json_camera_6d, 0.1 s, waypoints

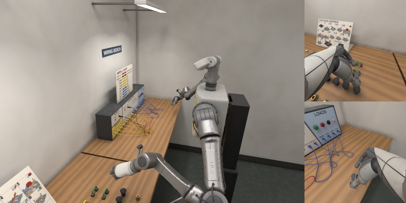R 218 39 2101, -55 84 6, -13 -15 98, 12, tips 16 31 122, 18 71 124, 7 47 80, -11 43 71. L -178 386 1038, -22 53 82, 94 -11 33, 12, tips 17 -31 122, 18 -71 123, 7 -46 80, -11 -43 71. Base. Camera 932, 2 -93 -37
{"right": {"position": [0.218, 0.039, 2.101], "rotation": [-0.828, -0.528, -0.189, -0.127, -0.153, 0.980], "gripper": 0.012, "thumb": [0.016, 0.031, 0.122], "index": [0.018, 0.071, 0.124], "middle": [0.007, 0.047, 0.080], "ring": [-0.011, 0.043, 0.071]}, "left": {"position": [-0.178, 0.386, 1.038], "rotation": [-0.261, -0.841, 0.475, 0.939, -0.107, 0.326], "gripper": 0.012, "thumb": [0.017, -0.031, 0.122], "index": [0.018, -0.071, 0.123], "middle": [0.007, -0.046, 0.080], "ring": [-0.011, -0.043, 0.071]}, "base": [0.000, 0.000, 0.000]}

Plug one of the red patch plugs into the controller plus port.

{"right": {"position": [0.198, 0.049, 2.073], "rotation": [-0.819, -0.491, -0.297, -0.246, -0.167, 0.955], "gripper": 0.013, "thumb": [0.017, 0.031, 0.122], "index": [0.018, 0.072, 0.123], "middle": [0.007, 0.047, 0.079], "ring": [-0.011, 0.043, 0.071]}, "left": {"position": [-0.178, 0.386, 1.038], "rotation": [-0.267, -0.842, 0.469, 0.937, -0.113, 0.331], "gripper": 0.011, "thumb": [0.017, -0.031, 0.122], "index": [0.018, -0.071, 0.123], "middle": [0.007, -0.047, 0.080], "ring": [-0.011, -0.043, 0.070]}, "base": [0.000, 0.001, -0.001]}
